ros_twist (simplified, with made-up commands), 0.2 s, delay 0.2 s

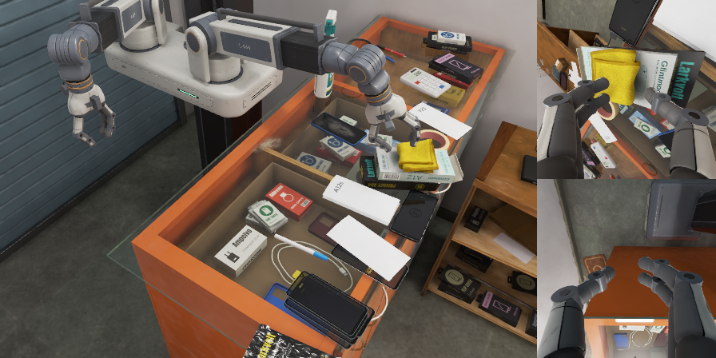R 487 115 100, 0 0 -100, -100 -7 0, 30, tips 0 -24 145, 12 23 146, -12 23 146. L 91 778 117, -24 42 -87, 43 -76 -48, 44, tips 0 31 145, 12 -30 146, -12 -30 147. Camera 986 972 825, -60 -39 -70, -56 83 1

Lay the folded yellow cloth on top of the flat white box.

right_twist: {linear: {x: 0.000, y: 0.000, z: 0.000}, angular: {x: 0.00, y: 0.00, z: 0.00}}
right_gripper: {position: 0.030}
right_thumb: {thumb_x: 0.000, thumb_y: 0.000, thumb_z: 0.000}
right_index: {index_x: 0.000, index_y: 0.000, index_z: 0.000}
right_middle: {middle_x: 0.000, middle_y: 0.000, middle_z: 0.000}
left_twist: {linear: {x: -0.018, y: 0.035, z: 0.084}, angular: {x: -0.47, y: -0.28, z: 0.00}}
left_gripper: {position: 0.056}
left_thumb: {thumb_x: 0.000, thumb_y: 0.006, thumb_z: 0.000}
left_index: {index_x: 0.000, index_y: -0.016, index_z: 0.000}
left_middle: {middle_x: 0.000, middle_y: -0.016, middle_z: 0.000}
